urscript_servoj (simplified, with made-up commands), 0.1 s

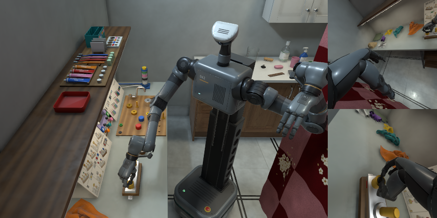R joints 33 20 -39 75 17 -56 33, 672 -94 76, 0 1 -100, 98 20 0, 8, tips 18 29 107, 25 63 109, 6 45 65, -13 42 58. L joints -24 67 89 135 107 -114 23, 266 441 545, 0 0 -100, -100 0 0, 96, tips 17 13 122, 29 -106 123, 6 -107 125, -18 -107 121. Torso joints 775. Base. Camera 1124 594 1158, -58 -56 -60, -69 72 0
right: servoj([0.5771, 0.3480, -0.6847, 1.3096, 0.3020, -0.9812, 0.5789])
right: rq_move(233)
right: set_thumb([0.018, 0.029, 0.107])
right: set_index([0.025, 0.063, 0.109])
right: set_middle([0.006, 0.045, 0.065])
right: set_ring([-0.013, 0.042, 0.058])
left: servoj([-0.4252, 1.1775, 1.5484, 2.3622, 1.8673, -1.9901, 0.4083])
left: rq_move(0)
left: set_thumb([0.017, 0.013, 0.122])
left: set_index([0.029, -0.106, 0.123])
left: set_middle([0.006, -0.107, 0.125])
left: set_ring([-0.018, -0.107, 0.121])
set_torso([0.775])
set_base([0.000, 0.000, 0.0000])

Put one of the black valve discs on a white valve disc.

right: servoj([0.5768, 0.3469, -0.6854, 1.3075, 0.3008, -0.9789, 0.5795])
right: rq_move(255)
right: set_thumb([0.018, 0.031, 0.106])
right: set_index([0.025, 0.061, 0.108])
right: set_middle([0.006, 0.044, 0.065])
